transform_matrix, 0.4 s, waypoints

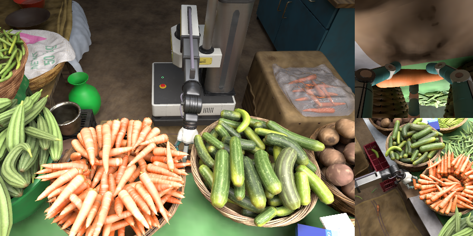R 122 853 48, 11 50 -86, -73 63 27, 44, tips 0 -34 148, 27 18 147, -20 12 150. Camera 217 1471 991, -6 -67 -74, -100 6 3
matrix: -0.676 -0.728 0.114 0.122 -0.592 0.629 0.503 0.853 -0.438 0.273 -0.856 0.048; gripper: 0.044; thumb: 0.000 -0.034 0.148; index: 0.027 0.018 0.147; middle: -0.020 0.012 0.150

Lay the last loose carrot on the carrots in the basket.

matrix: -0.578 -0.808 0.112 0.110 -0.500 0.460 0.734 0.738 -0.644 0.369 -0.670 0.100; gripper: 0.029; thumb: 0.000 -0.032 0.147; index: 0.024 0.017 0.147; middle: -0.016 0.009 0.149
